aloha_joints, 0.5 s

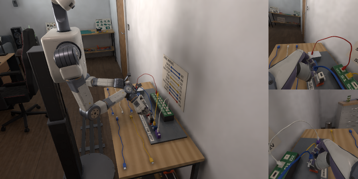R joints 7 -1 -38 84 -50 -87 148, 525 -118 104, 71 -1 -71, -5 -100 -4, 3, tips 15 34 124, 17 60 126, 7 45 63, -10 43 56, -22 42 51. L joints -2 9 -34 103 -49 -87 140, 485 190 134, 71 0 -71, 0 -100 0, 4, tips 8 -32 124, 17 -58 125, 6 -45 62, -10 -43 56, -22 -42 51. Torso joints 886. Base. Camera 216 -1099 850, 17 86 -48, 98 -22 -4
[-0.037, 0.160, -0.593, 1.792, -0.849, -1.515, 2.441, 0.04, 0.008, -0.032, 0.124, 0.017, -0.058, 0.125, 0.006, -0.045, 0.062, -0.010, -0.043, 0.056, -0.022, -0.042, 0.051, 0.126, -0.019, -0.661, 1.472, -0.880, -1.526, 2.582, 0.04, 0.015, 0.034, 0.124, 0.017, 0.060, 0.126, 0.007, 0.045, 0.063, -0.010, 0.043, 0.056, -0.022, 0.042, 0.051, 0.886, 0.000, 0.000, 0.000]

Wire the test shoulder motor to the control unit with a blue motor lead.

[-0.034, 0.159, -0.592, 1.788, -0.847, -1.514, 2.440, 0.00, 0.012, -0.043, 0.121, 0.018, -0.049, 0.122, 0.006, -0.045, 0.062, -0.011, -0.043, 0.056, -0.021, -0.041, 0.051, 0.128, -0.024, -0.658, 1.422, -0.881, -1.501, 2.609, 0.00, 0.019, 0.064, 0.111, 0.022, 0.030, 0.111, 0.007, 0.045, 0.063, -0.010, 0.043, 0.055, -0.022, 0.042, 0.051, 0.886, 0.000, 0.000, 0.000]
